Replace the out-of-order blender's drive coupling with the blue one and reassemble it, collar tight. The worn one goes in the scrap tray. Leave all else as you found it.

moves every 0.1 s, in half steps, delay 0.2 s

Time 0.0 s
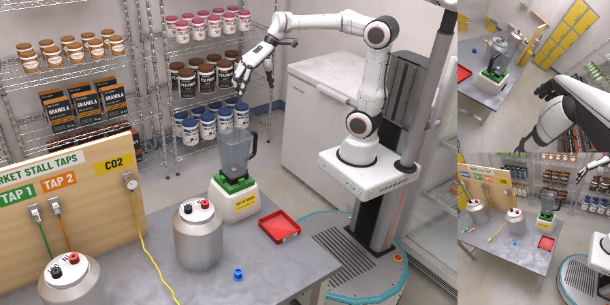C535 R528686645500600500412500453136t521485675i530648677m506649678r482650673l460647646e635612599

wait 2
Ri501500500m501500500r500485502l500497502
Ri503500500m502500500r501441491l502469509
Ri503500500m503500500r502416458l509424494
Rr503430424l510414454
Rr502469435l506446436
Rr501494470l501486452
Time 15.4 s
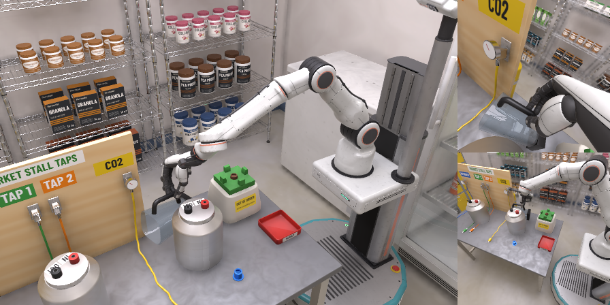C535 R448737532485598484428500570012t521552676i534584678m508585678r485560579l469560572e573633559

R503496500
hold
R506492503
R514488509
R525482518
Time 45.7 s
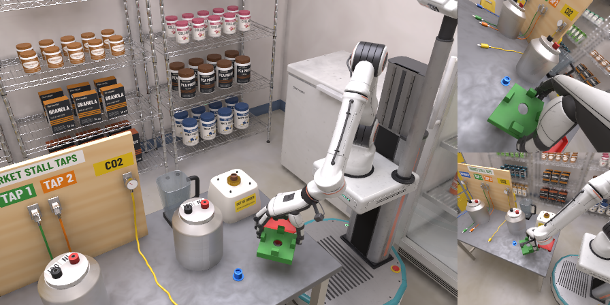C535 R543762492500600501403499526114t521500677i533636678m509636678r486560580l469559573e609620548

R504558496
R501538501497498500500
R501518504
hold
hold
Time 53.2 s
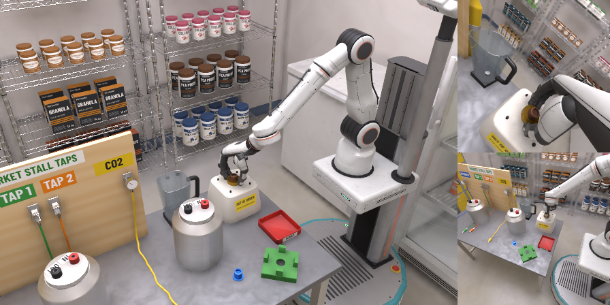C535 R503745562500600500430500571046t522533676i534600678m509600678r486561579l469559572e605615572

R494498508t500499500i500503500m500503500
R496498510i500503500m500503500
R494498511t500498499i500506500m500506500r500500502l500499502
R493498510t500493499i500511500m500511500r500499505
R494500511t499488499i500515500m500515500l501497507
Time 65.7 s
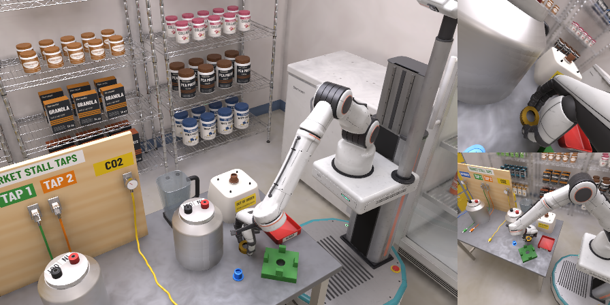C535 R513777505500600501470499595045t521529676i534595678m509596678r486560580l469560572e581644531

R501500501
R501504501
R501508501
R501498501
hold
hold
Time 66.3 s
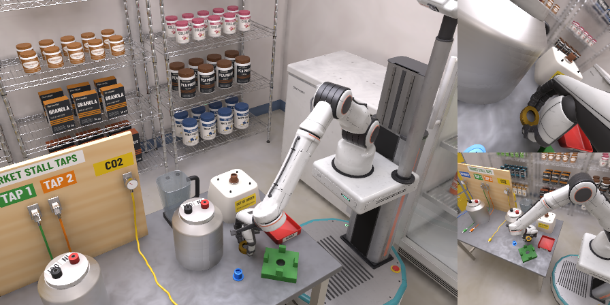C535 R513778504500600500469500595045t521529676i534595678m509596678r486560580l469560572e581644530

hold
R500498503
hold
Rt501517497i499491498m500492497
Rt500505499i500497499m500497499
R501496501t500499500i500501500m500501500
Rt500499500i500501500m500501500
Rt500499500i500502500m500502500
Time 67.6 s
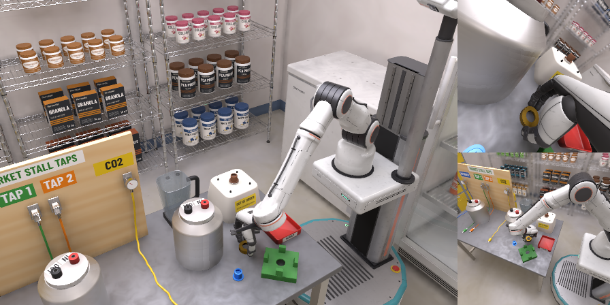C535 R513777505500600501469500595057t521524676i534602678m509603678r486559581l469559574e581643531

R501406507500494500500t500507500i500495500m500495500r500498509l501498508
R497396517500494500500t500512500r500499507
R494398531501492499500t500511500i500494500m500495500
R492408549501490499500t500504500i500495500m500495500
R488420566500490500500t500503500
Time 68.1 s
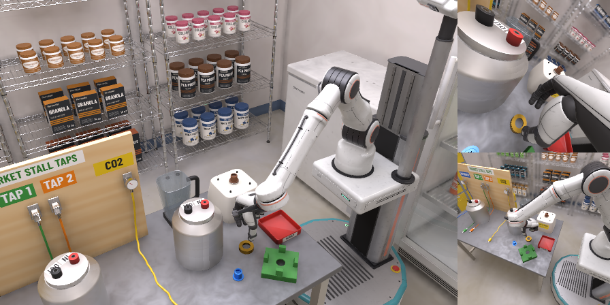C535 R513753507500600500465500594051t521530676i534603678m509603678r486557593l470555584e590630542

R487436582500490500500m500497499l500500499
R485450594501490499500t501511498i499494499m500495498r500500496l501501497
R483462601503490500500t500501500i500498500m500499500r500500501l501500500
R482470603501490501500i500501500r500500501
R482474603501490501500l500500502
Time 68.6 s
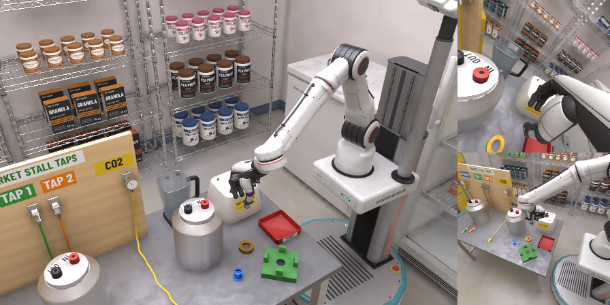C535 R509735527501600499456501590036t522539676i533596678m509597677r486557592l470556583e599619559

R482478603503490500500
R483486604503492500500
R485498594501494501500
R490518565501496501500
R493530537
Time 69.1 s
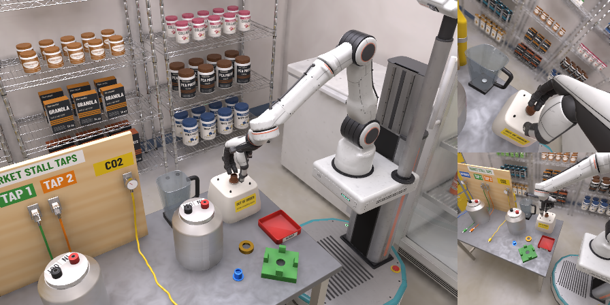C535 R505730555501600499447501585041t521535676i534598678m509598678r486557594l470555585e607615572

R497522514
R501506504503500503500
hold
hold
R501514501
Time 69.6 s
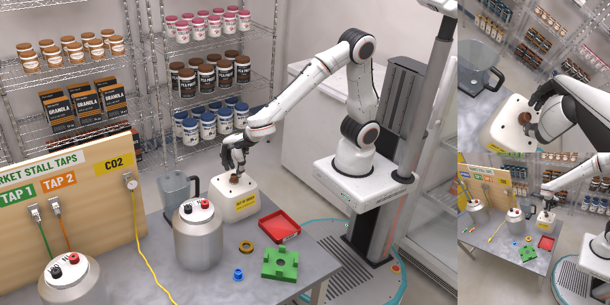C535 R503734562500600500446500584041t521535676i534598678m509598678r486557594l470555585e606615572

R501528501t500503500i500497500m500497500
R501534501t500508500i500491500m500492500
R501528501t500512500i500488500m500488500
R501518501500500500500t500511500i500488500m500489500
Rt500501499i500498499m500499499
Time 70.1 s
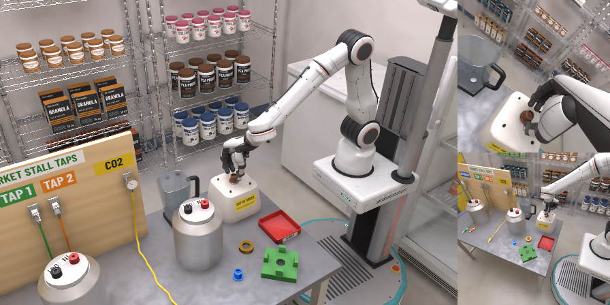C535 R503740562500600500446500584031t521540676i534593678m509592678r486557594l470555585e603616570

Rt501507497i499497498m500498498r500500497l500500498
Rt502515495i498494497m500495497r500500496l501500496
Rt502518495i498492498m500492497r500500496l501501496
Ri499491498r500500496l501501496
R501494501r500500496l501501496
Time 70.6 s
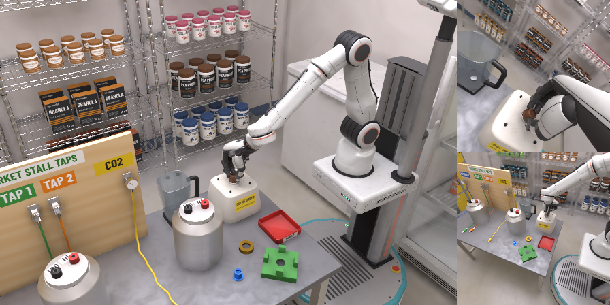C535 R504742562500600500446500584019t521547675i534588677m509587677r486557591l470556582e602616570

R501478501i499490497r500501496
R506462497r500501496l500501497
R527458479r500501496l500501497
R550466460
R568490446i498491497r499501496l500501497
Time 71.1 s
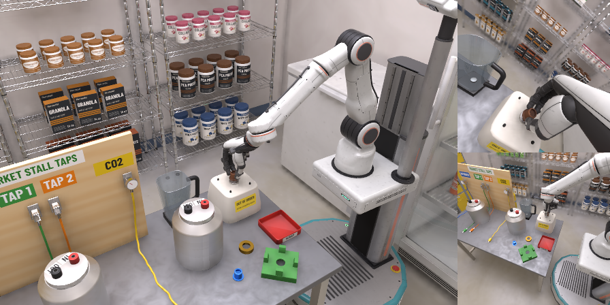C535 R505736561500600500446500584018t521547675i534587678m509587677r486558585l470557576e607615572

R578516440
R579530438
R579532438r500502499l500501499
R581536437
R579540438
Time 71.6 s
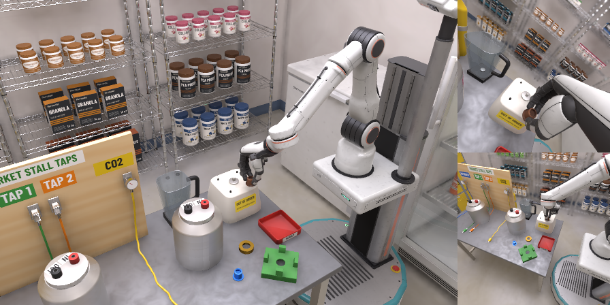C535 R524738546499600501446499584018t521547675i534587678m509586677r486559580l469559573e614614571

R575548442
R569558448
R558572456
R542580468
R526574481
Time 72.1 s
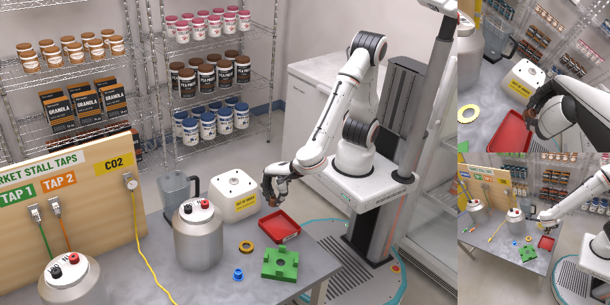C535 R544751529499600501446498584018t521547676i534587678m509586677r486560580l469560572e612616560

R513556493
R503528500
R500508503
hold
hold
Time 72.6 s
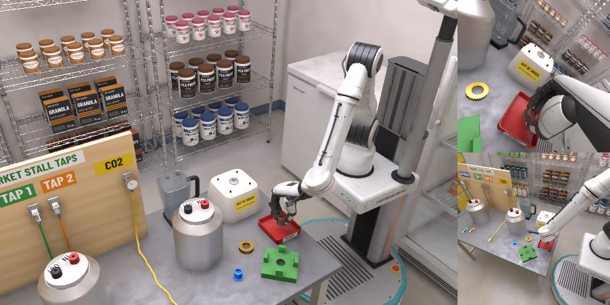C535 R548765526500600501446499584018t521547676i534587678m509586677r486560580l469560572e607619552

R501512504
R501526504
R501532504
R500530503
R500528503
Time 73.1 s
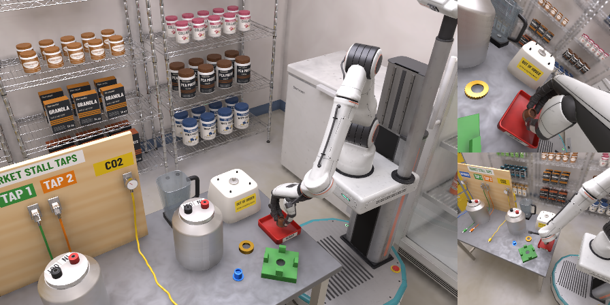C535 R548769526500600500446500584018t521547676i534587678m509586677r486560580l469560572e605621549

R501524501
R500514500
hold
hold
hold
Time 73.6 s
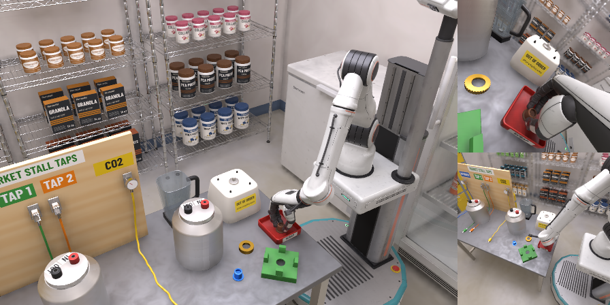C535 R548776526500600500446500584018t521547676i534587678m509586677r486560580l469560572e602623545

R501500501
R501504501
R501508501
R501498501
hold
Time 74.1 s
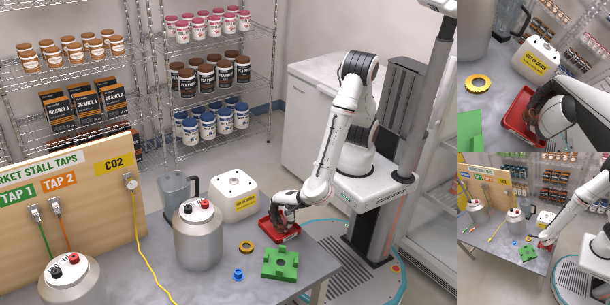C535 R548776526500600500446500584018t521547676i534587678m509586677r486560580l469560572e602624545

hold
hold
hold
hold
R500498503t501510497i499494498m500496499
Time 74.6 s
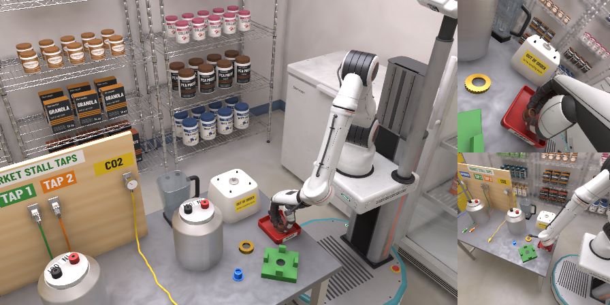C535 R549776526500600500446500584018t521547676i534587678m509586677r486560580l469560572e602624545

R500496503t500502500i500499500m500499500
Rt500499500i500501500m500501500
Rt500499500i500501500m500501500
Rt500498500i500502500m500502500
R499496501t500498500i500502500m500503500
R500480503t500494500i500506500m500507500r500499502l500499502
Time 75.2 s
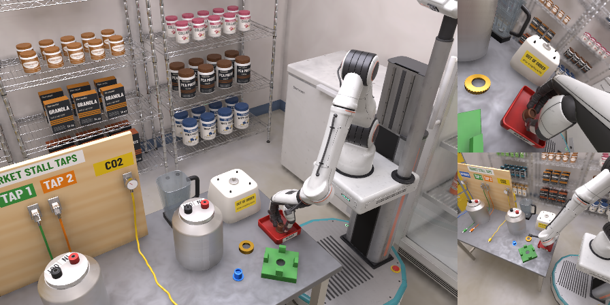C535 R549775526500600500446500584022t521545676i534589678m509588677r486560580l469560572e602623545

R499458499t500497500i499502500m500503500r500497504l500500504
R492438488500504500500t500493500i499506500m500506500r500498509l501497507
R479428473500508500500i500505500m500505500r500499507l501499504
R462444451500514500500r500500504l502497505
R446466432500518500500i500502500r500500503l501498504
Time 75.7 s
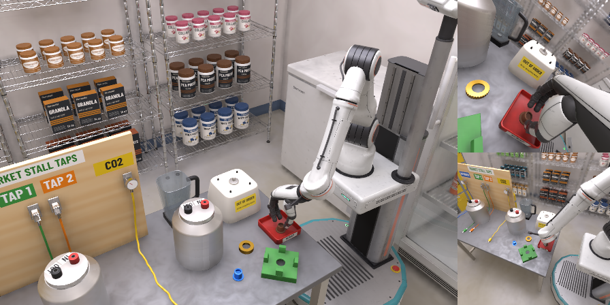C535 R547765524500600500448500585035t521538676i534595678m509595677r486557587l469557578e606620552

R438486421501520499500r500500503l501498504
R437498416500522500500r500500503
R438506418499522499500r500500503l500500502
R437506419497522500500
R435506421499522501500
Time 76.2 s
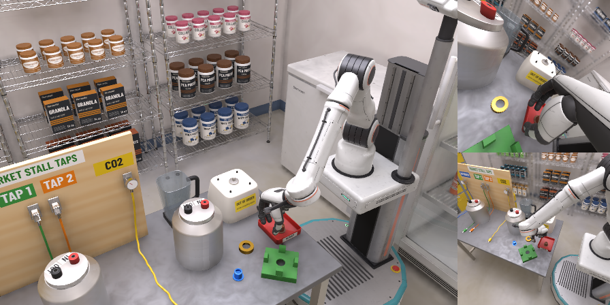C535 R532758504500600501465499594041t521536676i534598678m509598677r486557592l470555583e595631537

R438508421499522501500
R441510424499520501500
R444510429497518503500
R449514438497514503500
R455522444496512501500
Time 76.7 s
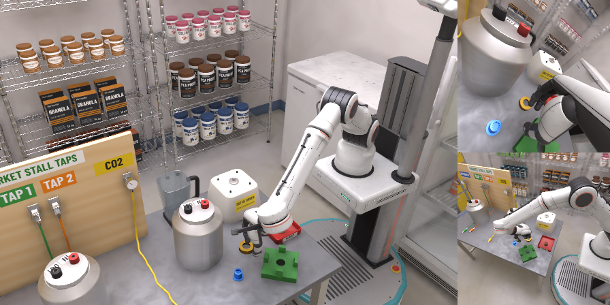C535 R515760483501600502485498599041t521535676i534598678m509598677r486557593l470555584e581653521

R466532458496510501500
R478538474497506503500
R489530488499502501500
hold
R499500501
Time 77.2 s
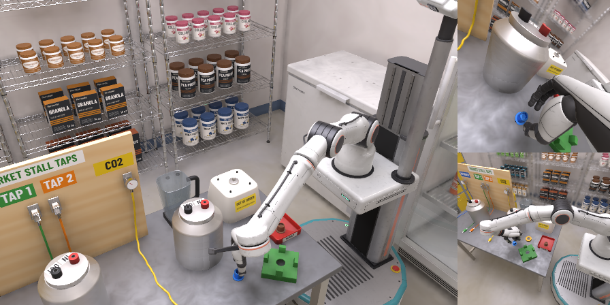C535 R506768471500600501495499600041t521535676i534598678m509598677r486557593l470555584e575675514

hold
R501498501499500501500
hold
R500500503
R497514508
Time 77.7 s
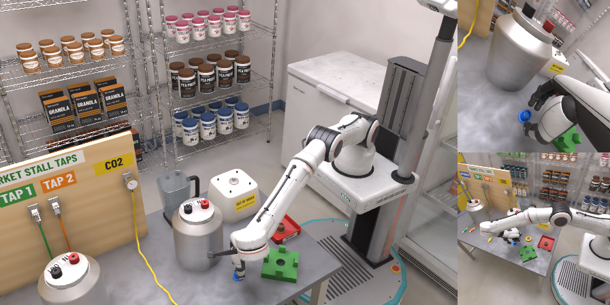C535 R506769470500600500495500600041t521535676i534598678m509598677r486557593l470555584e575674514

R497526511t500502500i500497500m500498500
R497532508t500507500i500492500m500492500
R500528503t500510500i500489500m500489500
R501516501t500509500i500488500m500489500
Rt500508500i500495500m500496500
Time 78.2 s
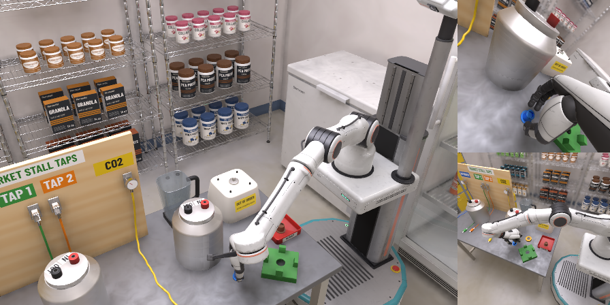C535 R505775471500600500495500600032t521540676i534593678m509593677r486557593l470555584e574677514

Rt500497501i500499500m500500501
Rt501505499i499497499m500498499r500500499l501501499
Rt502512496i498493497m499493497r500500496l501501496
Rt502518494i498491497m499491496
Rm499493497r500500496l501501496
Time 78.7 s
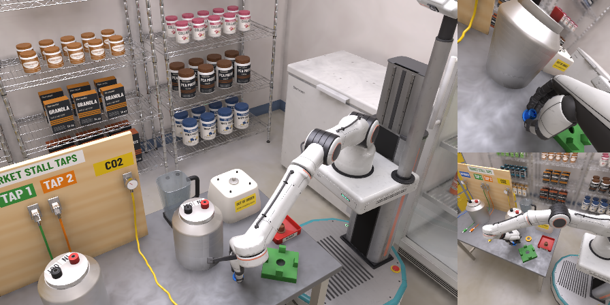C535 R505776471500600500495500600021t521544677i534586678m509587678r486557593l470556584e574677514

Rt502518495i499489497m500492497r500500496l501501497
Rr500500496l501501497
R500496503r500501496l500501497
Rr500501496l500500497
Rr499501496l500501497
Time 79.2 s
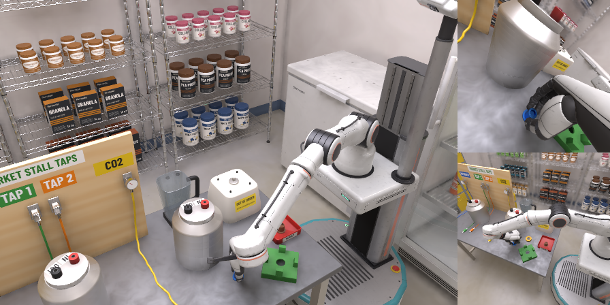C535 R505776471500600500495500600018t521546676i534586678m509585677r486557586l470557578e574677514

R501498504
Rr499501497l500501497
R500486503
R500466503
R508450517t501517495r500502499l500501499
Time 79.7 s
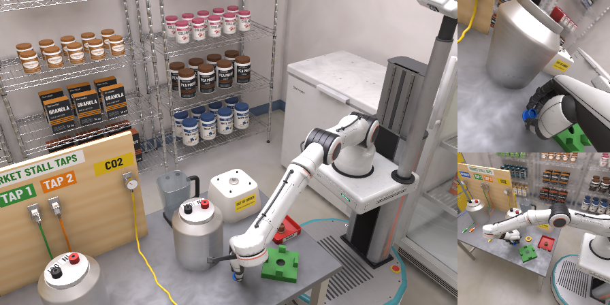C535 R505776472500600500495500600018t521546676i534586678m509585677r486559581l469559573e574676514

R519440543500496500500
R524442566500490500500
R525450584500488500500
R520454594501486499500
R510452598501484499500
